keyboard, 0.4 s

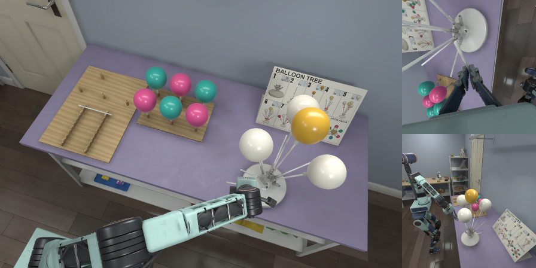R 203 998 345, 13 88 46, -2 47 -88, 5. Base. Camera 1225, 4 87 49, 100 -5 0

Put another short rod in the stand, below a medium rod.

> d95 f3 s18 i4 l9 x5
